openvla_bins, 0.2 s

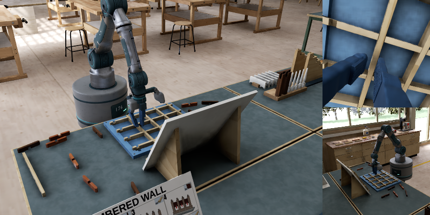R -106 83 1491, 2 88 48, 84 -27 46, 18. Base. Camera 825, 0 -88 -47

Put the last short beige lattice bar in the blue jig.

108 127 111 128 127 127 66 128 128 128
